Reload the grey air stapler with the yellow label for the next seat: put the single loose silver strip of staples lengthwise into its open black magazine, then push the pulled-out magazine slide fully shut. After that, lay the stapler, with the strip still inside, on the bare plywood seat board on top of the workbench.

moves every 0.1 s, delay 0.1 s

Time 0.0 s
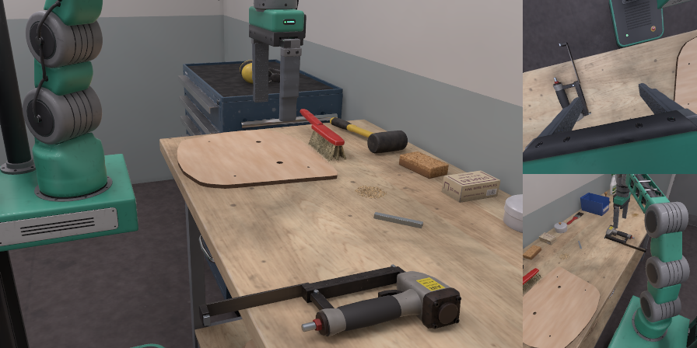C522 R505552443500600500467500594110e424496486

hold
R501500500500499500500
R504502501500496500500
R510506502500490500500
R518511504500483500500
R525515506500476500500
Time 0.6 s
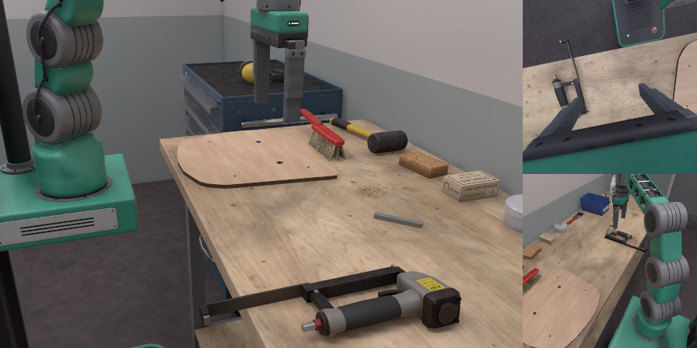C522 R508553443500600500458500591110e427498485

R531520508500470499500
R535524510500465499500e524512498
R539529514500459499500e528515500
R542533518499456499500e530518501
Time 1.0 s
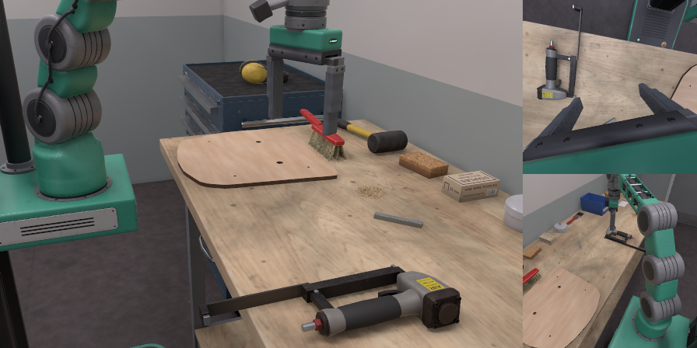C522 R521562447500600500423500564110e437503484

R544536520499453499500
R543538523499452498500
R542541527499451498500
R540541529499451498500
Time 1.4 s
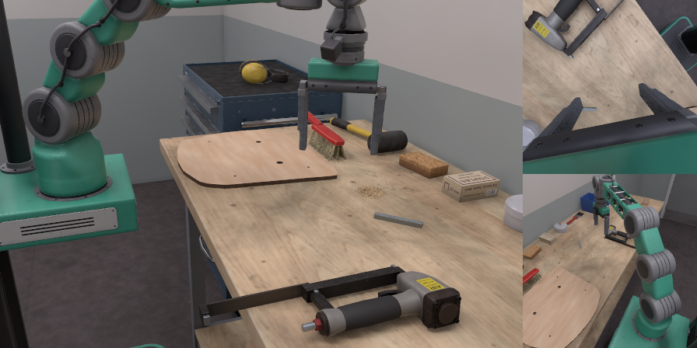C522 R538577456501600500400501501110e450513484

R537541529499453499500
R532540529499456499500
R527537528499461498500
R523532526499465498500
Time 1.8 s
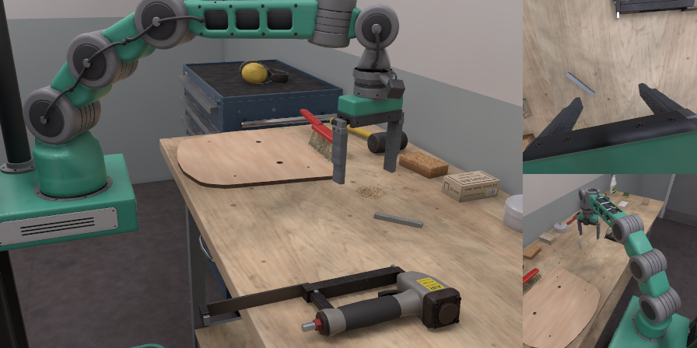C522 R552593468502600500420501440110e461524488

R519527522499471498500
R514522517500477499500
R509515512500485499500
R505508506500492499500
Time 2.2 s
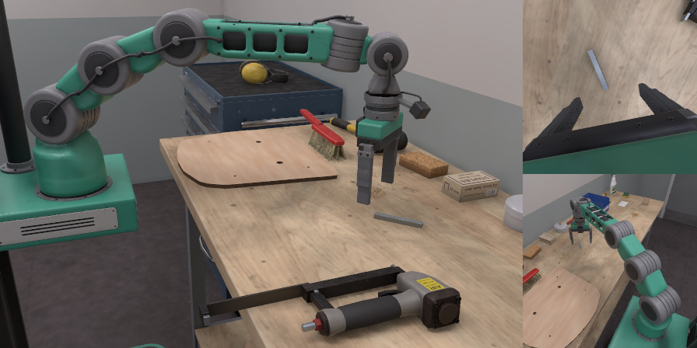C522 R559604476503600500448501415110e465531490

hold
hold
hold
hold
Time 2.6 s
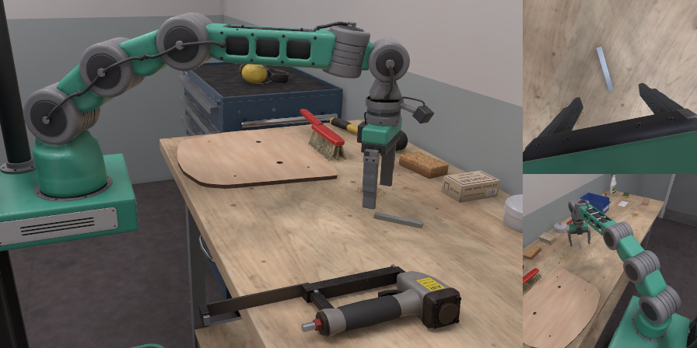C522 R560605477503600500452501412110e466531490

R499500500500499500460
R499501500500498500460
R499505499500498500460
R498509499500497500500
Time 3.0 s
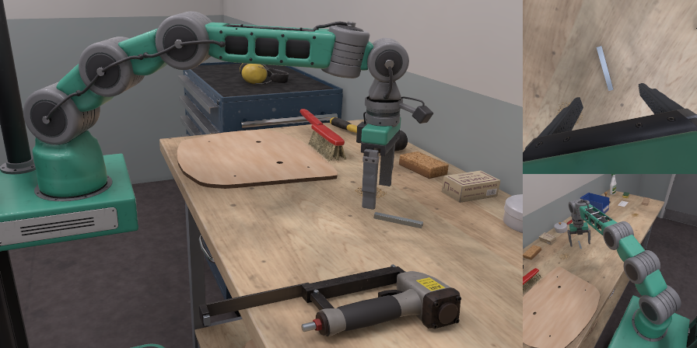C522 R560606477503600500454501411110e465531490

R499512500
R499514500500499500460
R500516500500500500460
R500516500500500500460
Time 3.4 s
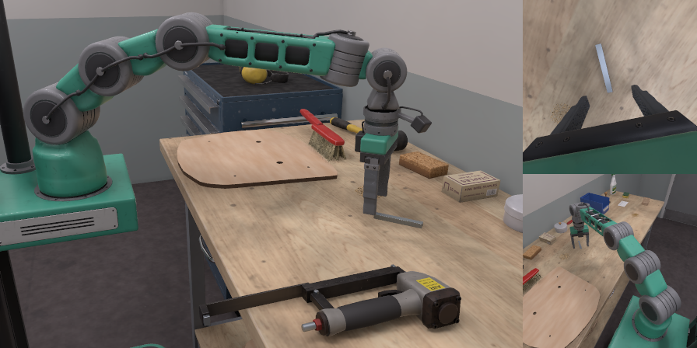C522 R559612477503600500456501410074e466532490

R500514500500500500460
R500512500500500500460
R500508500500500500460
R500504500500500500460
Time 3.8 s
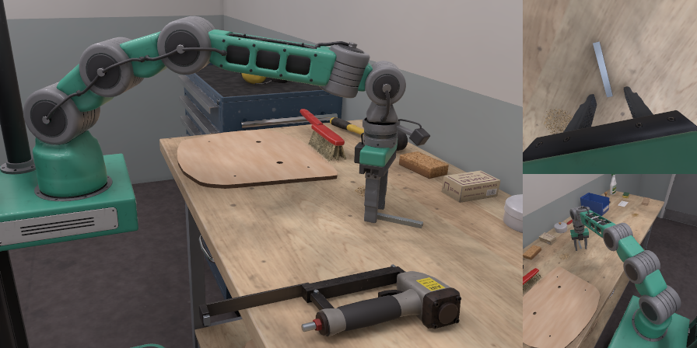C522 R559617477503600500456501410046e466533490

R500501500500500500462
hold
R500499500
hold
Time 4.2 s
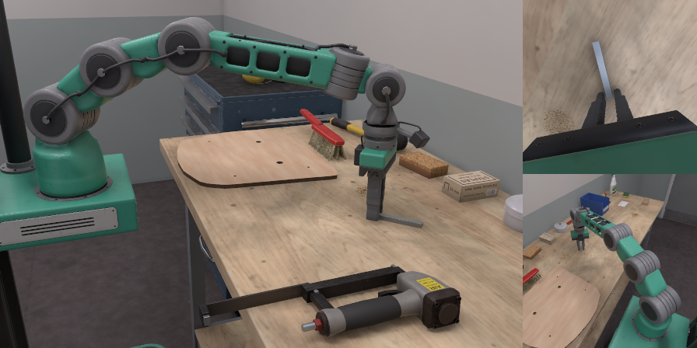C522 R559617477503600500456501410011e466533490

hold
hold
R500499500500500499497
R500497500
R500493500
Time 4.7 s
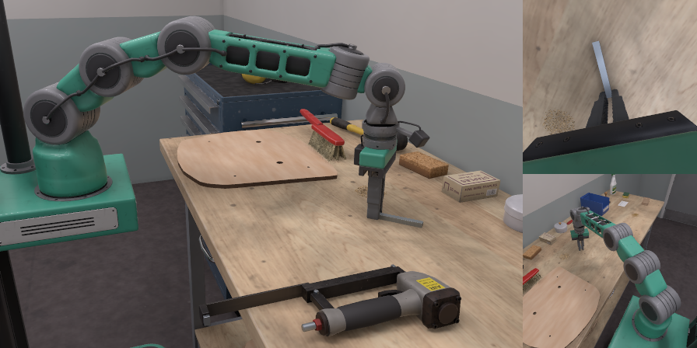C522 R559616477504600500456502410010e466532490

R500486499500501500500
R499479498500503500500
R496481493500509500500
R494488487499516500500
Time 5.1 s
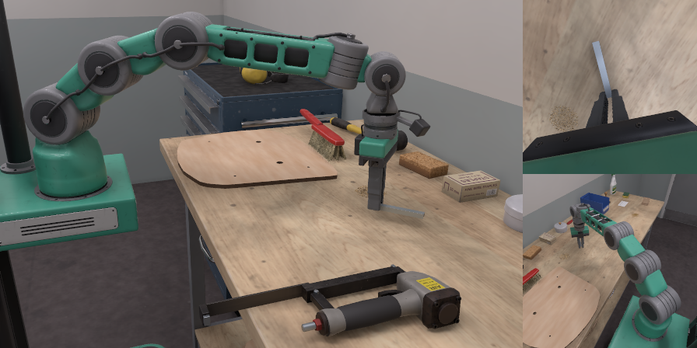C522 R559610476504600500453502412010e465531490

R490496479499526499500
R488499474500534498500
R485500470500538498500
R485500469499539498500
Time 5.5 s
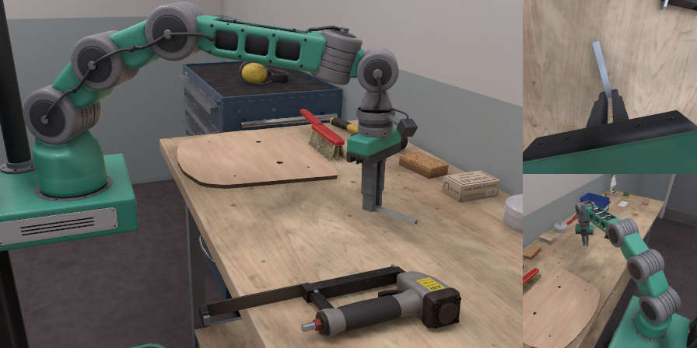C522 R554608466506600497418503443010e461525487

R485501469499539498500
R485500469499539498500
R485501469500539498500
R485500469499539498500
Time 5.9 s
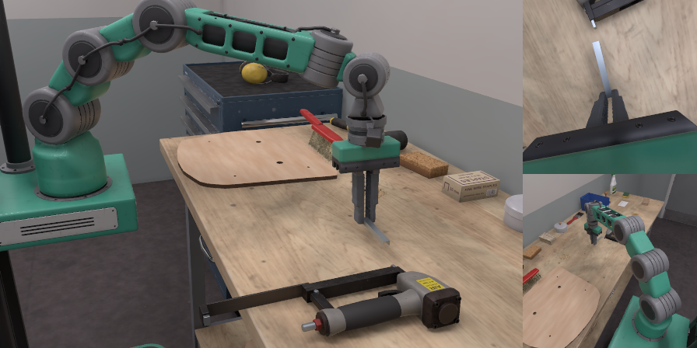C522 R549609455506600494401505488010e458522485

R485500469499540498500
R485501469499540498500
R485501469499539498500
R485500469499539498500
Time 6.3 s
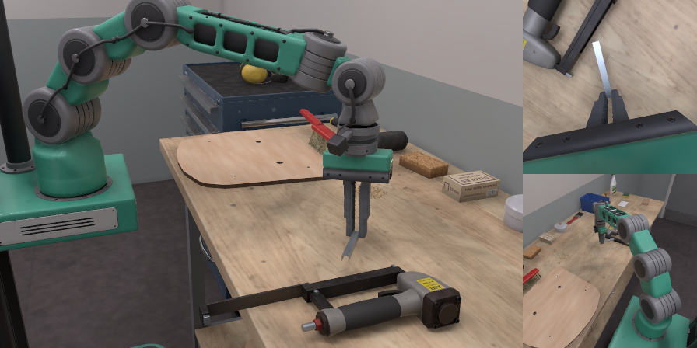C522 R542609440504599490414509549010e455521481

R487500474500534498500
R489500479500528499500
R493500486500518499500
R496500492499509500500
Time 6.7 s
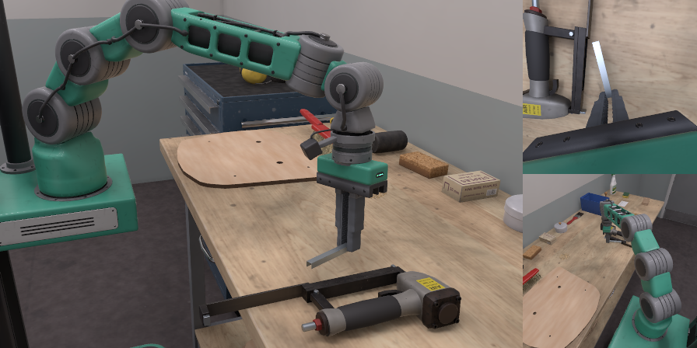C522 R537609431502599488440511579010e454522477

R498500497499503500500
R500500500
hold
hold
R501501500
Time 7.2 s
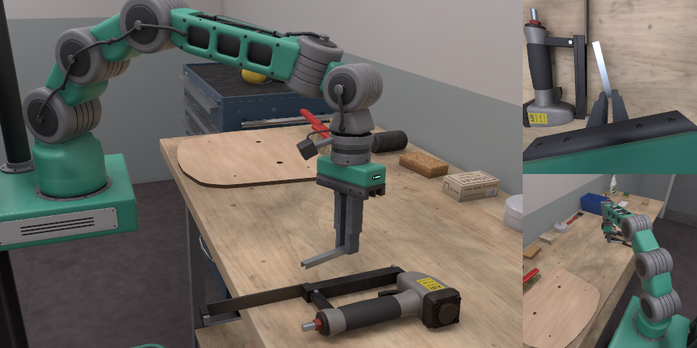C522 R537609430502599488442511581010e454522478

R501504499
R502509497
R504514496
R505514496
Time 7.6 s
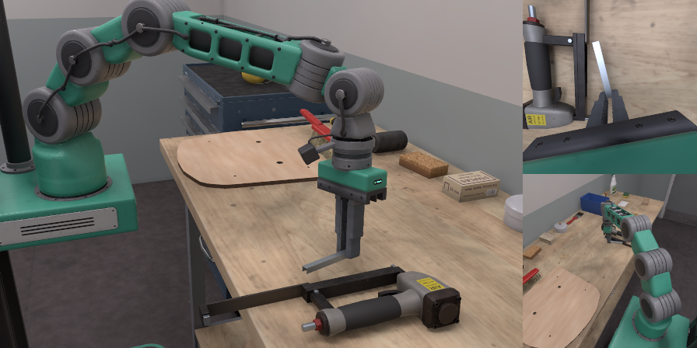C522 R538612429502599488442511581010e456524477

R504512496
R502507496
R502503496
R502500494
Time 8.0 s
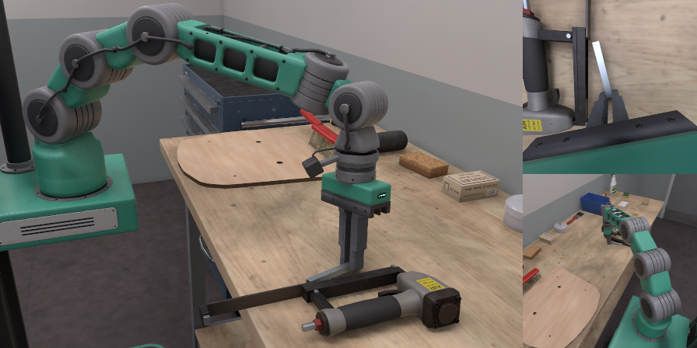C522 R539616428502599488442511581010e457527475

R503499492
R503499490
R503500491500500500506
R502499493
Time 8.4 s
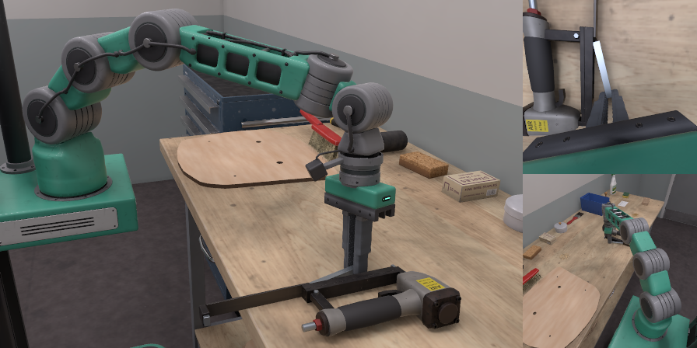C522 R540616424502599488442511581010e459529474

R501499496
hold
hold
hold
hold
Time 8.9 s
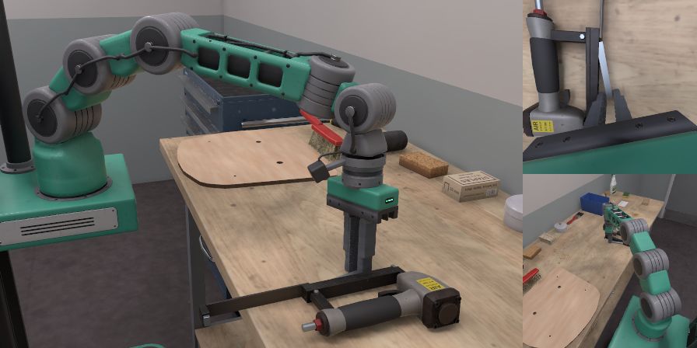C522 R541615423502599488442511581016e459530473

hold
R500497500
R500494501
R499491501
R497490501500501500484
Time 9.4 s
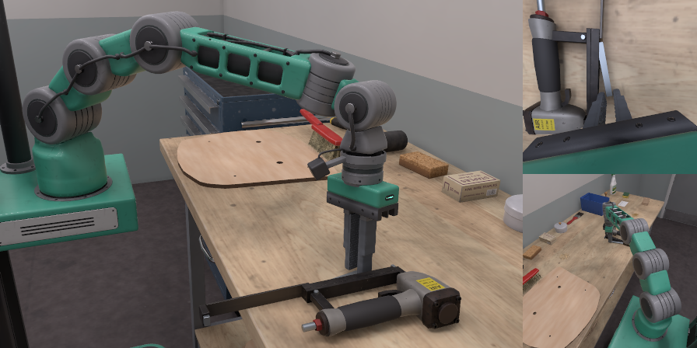C522 R540613423502599488442511581016e459529474

R491492499499504498500
R483497498498508497500
R474500496497512496500
R469501494496514495500
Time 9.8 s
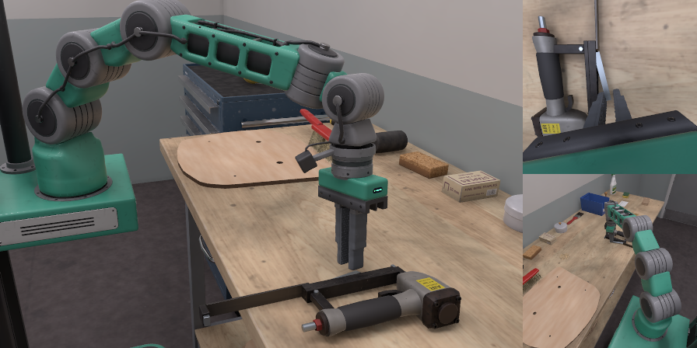C522 R534612422504599485451515586007e452521475

R470502493496513495500
R475504494497512496500
R485508496498508498500
R493510496
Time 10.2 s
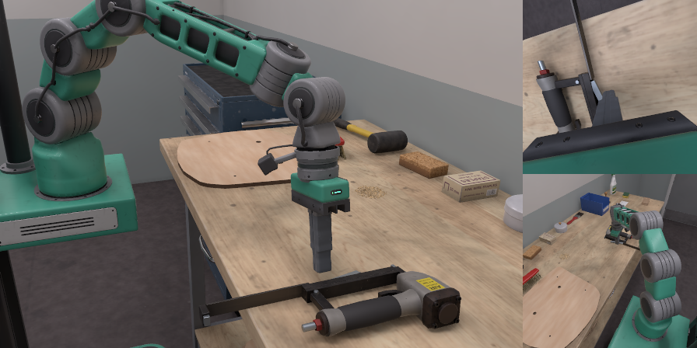C522 R524613420508598479467522592000e444514477

R498508495
R502504493500500500500
R503501492
R503500492
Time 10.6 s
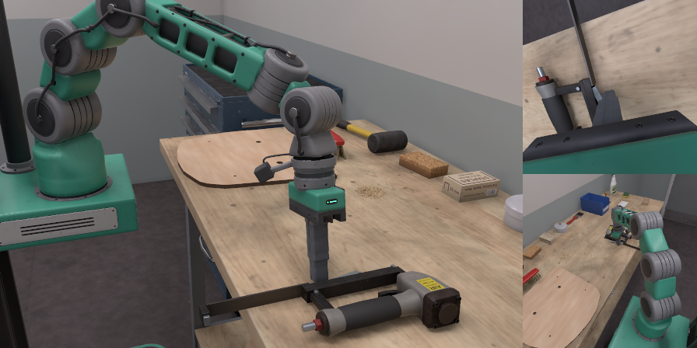C522 R524616418507598479468522592000e445516476

R503498493
R502498495
R502498496
R502499496
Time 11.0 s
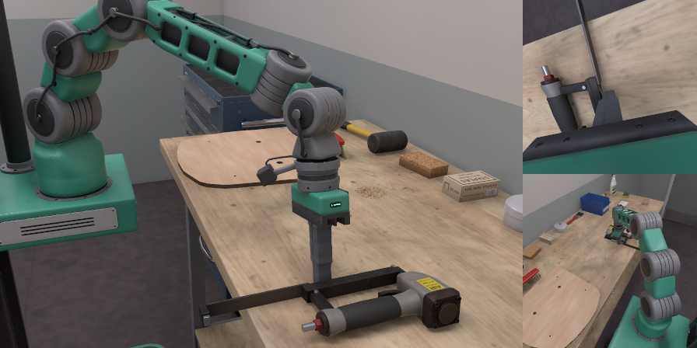C522 R525615415507598479468522592000e446517474

R501500496
R500500497
hold
hold
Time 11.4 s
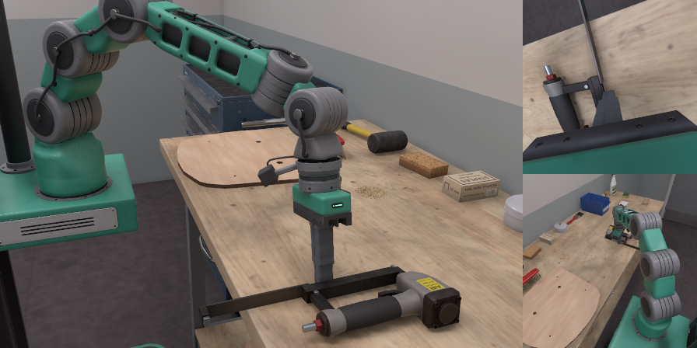C522 R526615414507598479468522592000e447517474

R500500502
R498499507
R495497515
R493493521
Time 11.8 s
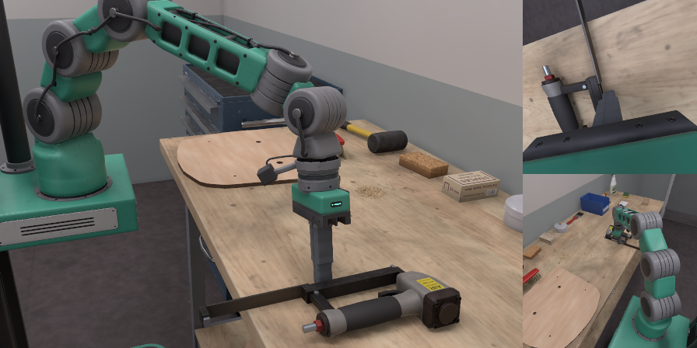C522 R525615417507597479468522592000e445515476

R492490524
R491489523
R493491518
R496493511
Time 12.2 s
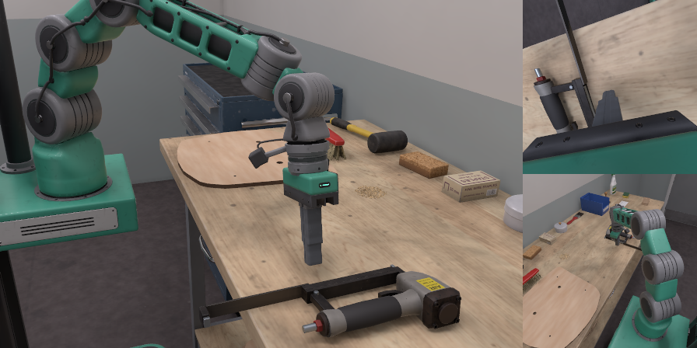C522 R522611425508597479468523592000e441511480

hold
R500499502
hold
R500500500
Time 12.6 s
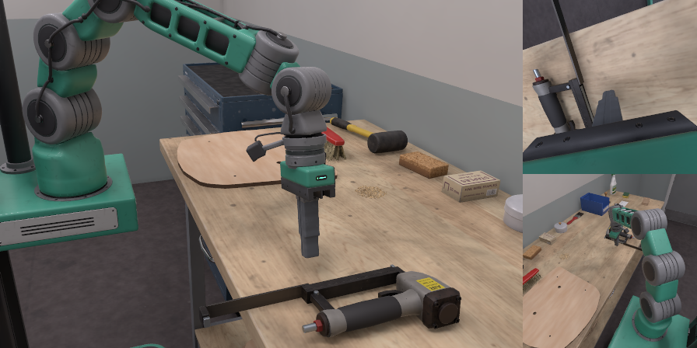C522 R521610427507597479468522592000e440509481

hold
R499500499
R497500497
R488500491501500500500
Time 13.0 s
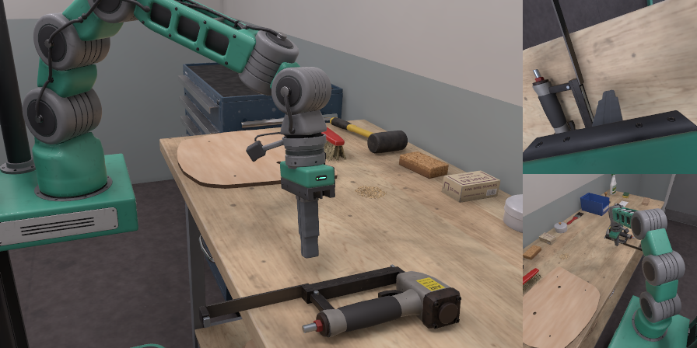C522 R521610426507597479468522592000e440509481

R477500483503500501500
R465499475505500502500
R457499468506500502500
R451499463506500502500
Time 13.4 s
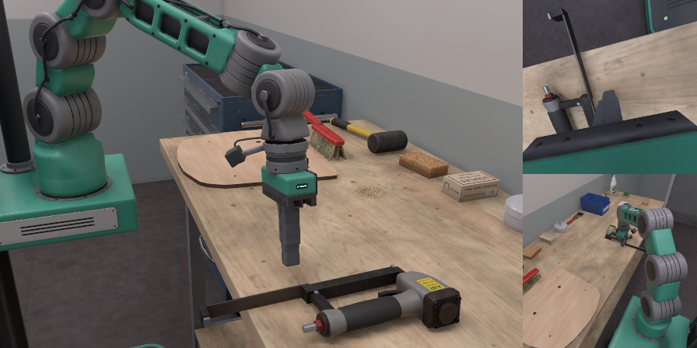C522 R508610417506599485467516593000e434507477

R449499462506500502500
R449499463506500503500
R448500463507500503500
R453500465506500503500
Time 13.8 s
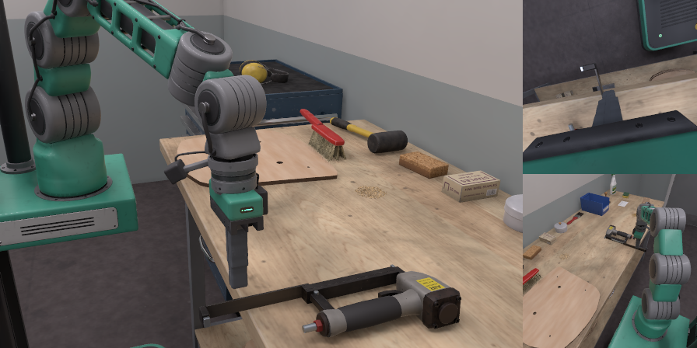C522 R487609402503600494467507594000e427507469

R458501468505500502500
R469506477504500502500
R480515486
R492518494
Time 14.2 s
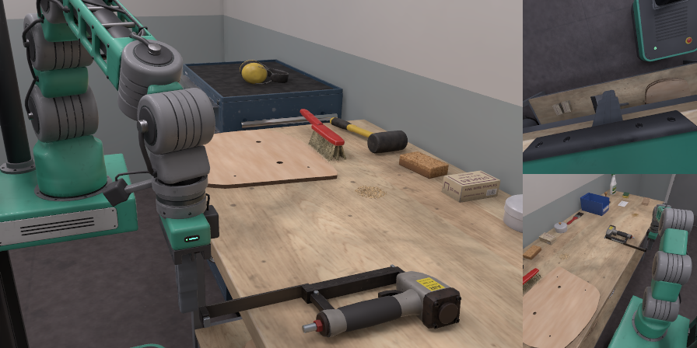C522 R473612391500600500466500594000e424509462

R499514499
R506506501
R514502505500500500500
R523500508
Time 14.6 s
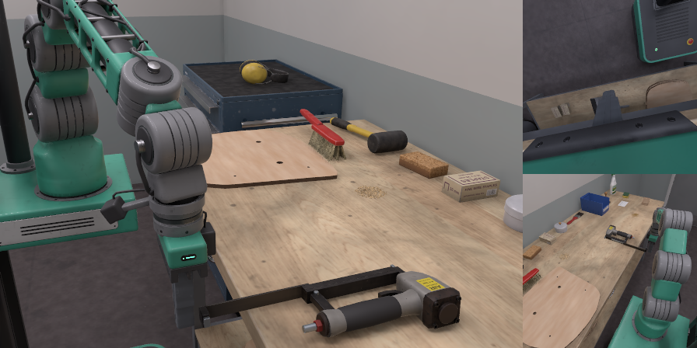C522 R475616392500600500466500594000e426511461

R529500510
R533500512
R535500512
R536500513
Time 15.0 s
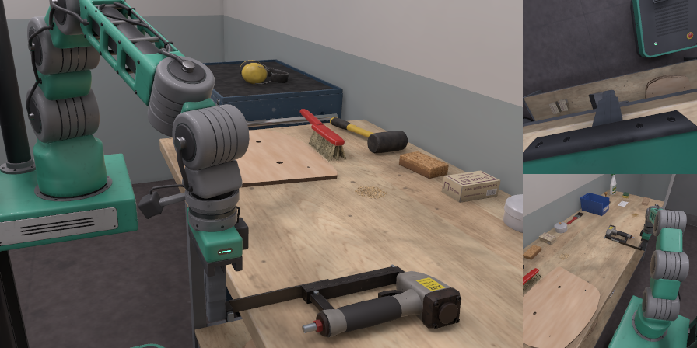C522 R488616396500600500466500594000e431513462

R536500512
R536500512
R535500512
R531500512
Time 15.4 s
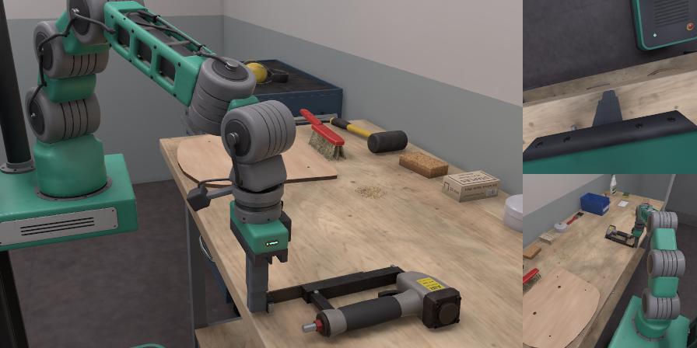C522 R502616401500600500466500594000e439517462

R527500510
R521500507
R512500504
R506500502
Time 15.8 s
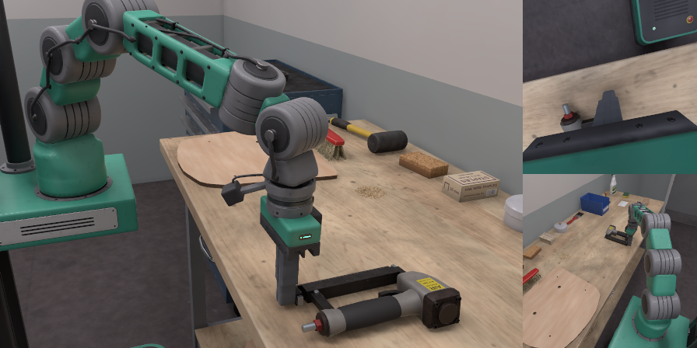C522 R511616404500600500466500594000e443521462

hold
hold
R499499499
R497496498
R496488498
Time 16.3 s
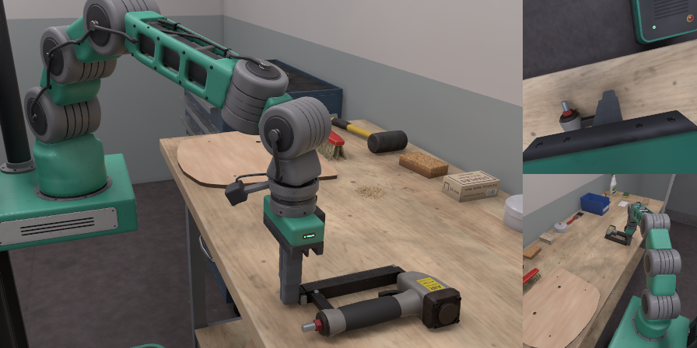C522 R511616405500600500466500594000e443521462

R497479499500500500540
R500473501500500500540
R504474502500500500540
R514483506499500500540
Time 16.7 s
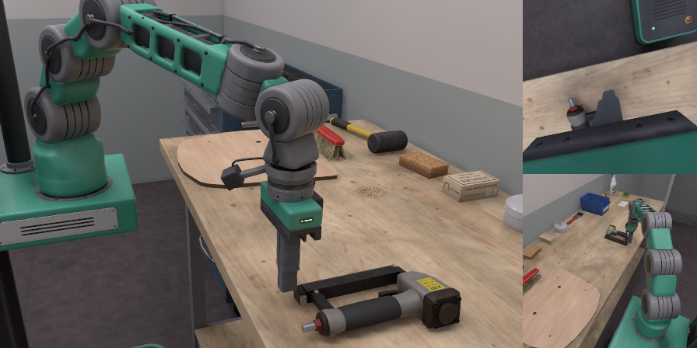C522 R510607404500600500466500594005e441517463

R527492510497500499534
R539498516496500498500
R547499519495500497500
R544500518495500497500
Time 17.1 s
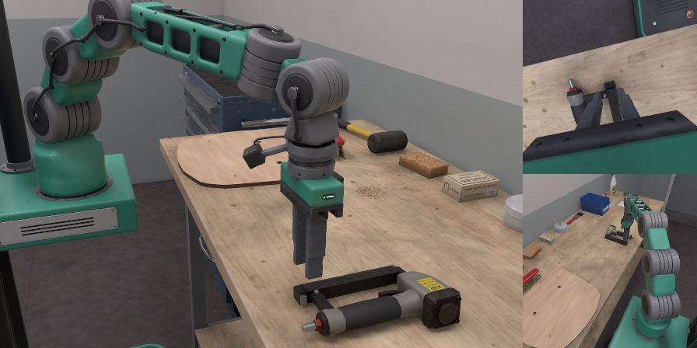C522 R522603409502600496466505594041e448521467

R538500515495500498500
R525500510
R514500505498500499500
R505500501
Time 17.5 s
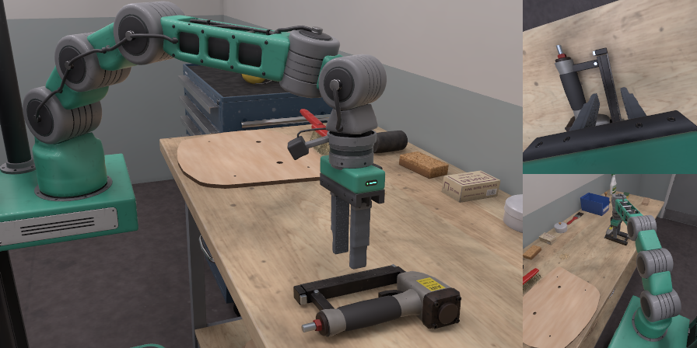C522 R536603415504599490467510594043e455526469

hold
hold
R504500501
R508501503
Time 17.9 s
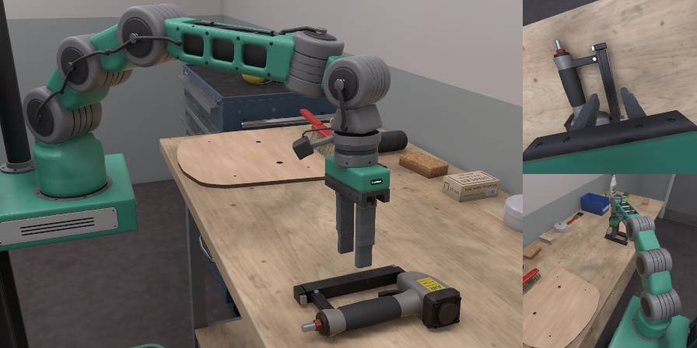C522 R537603415505599490467511594043e455526469

R515506505500501500500
R518512506
R515519503
R507523500
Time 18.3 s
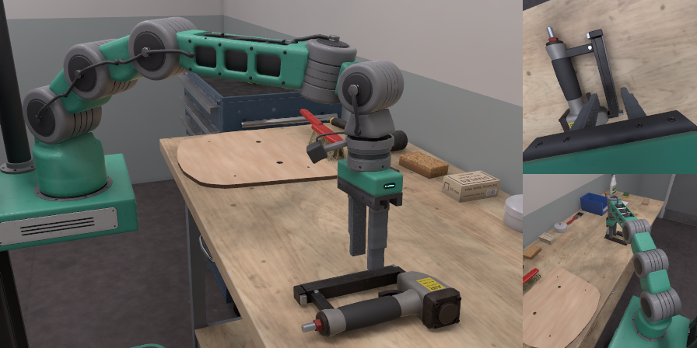C522 R543608417504599490468511594043e460534469

R502522498
R501519498500500499460
R501513498500500499460
R501506499500500499460
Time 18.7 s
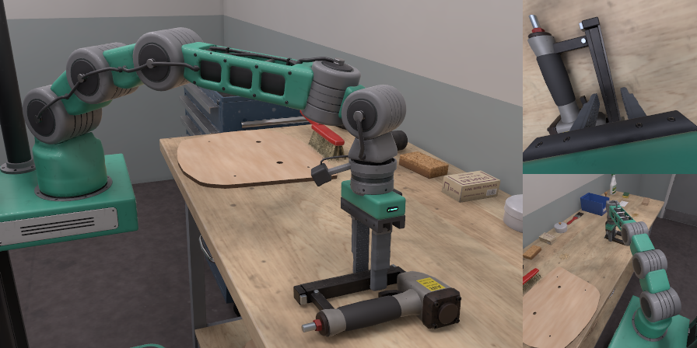C522 R544616416505599490468511594043e461536468

R500502500
R500501500500500500463
hold
hold
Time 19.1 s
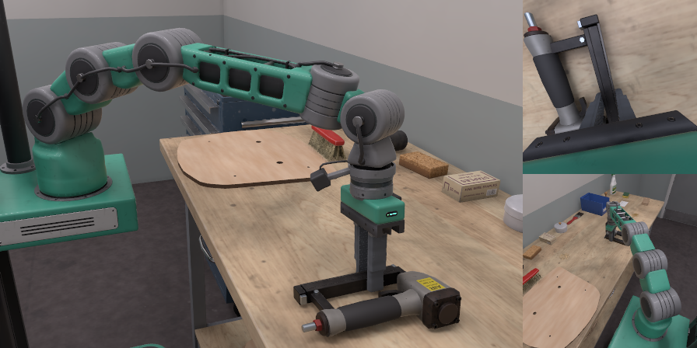C522 R544616416505599490468511594023e461536468

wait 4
R500497500
R500493500
R499484502
R498474504
R496467507
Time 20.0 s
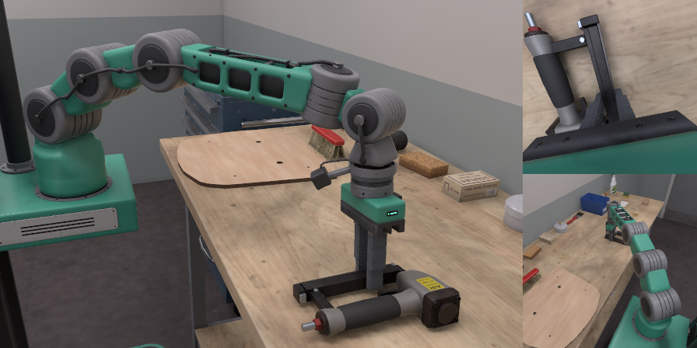C522 R543614417504600492468509594024e460535468

R492465512
R493474511
R495483507
hold
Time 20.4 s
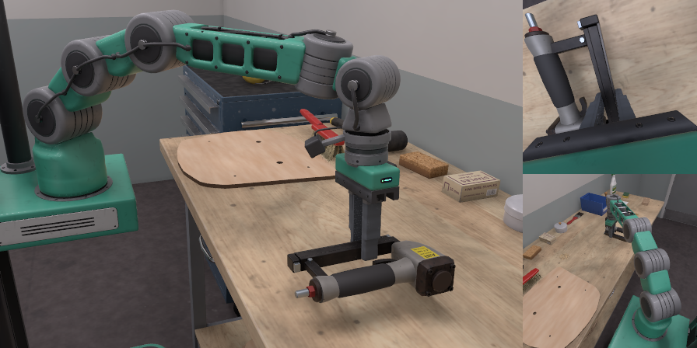C522 R541603421505599491468510594024e457527471

R500496501
hold
R500497500497500499500
R500497500
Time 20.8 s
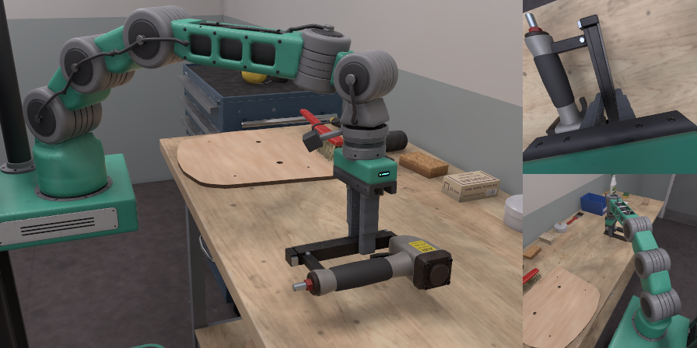C522 R541603421505599491468510594024e456527472

hold
hold
hold
R500496500497500499500
hold
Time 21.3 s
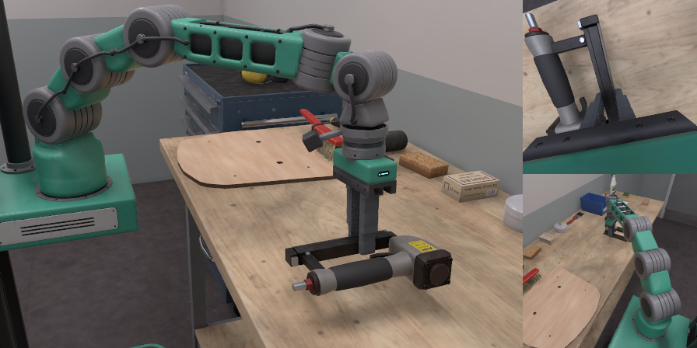C522 R541603421505599491468510594024e456526472

hold
R500496499
hold
hold
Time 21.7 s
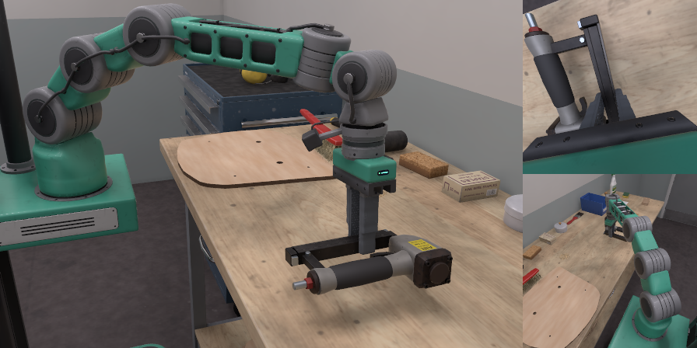C522 R541603421505599490468511594024e456526472

hold
R499496504
R497495509
R494493522
R490492536
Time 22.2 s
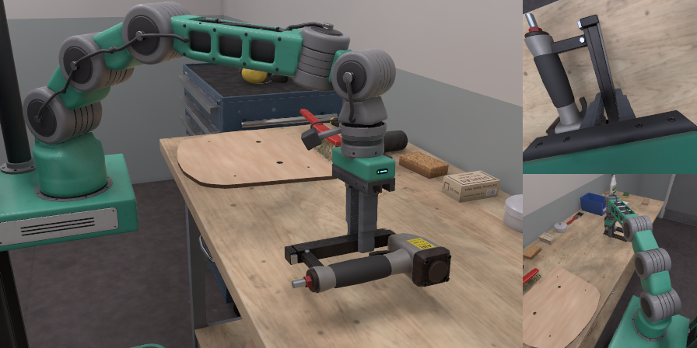C522 R540602424505599490468511594024e454523475

R486491552
R483491561
R481493566
R481495566
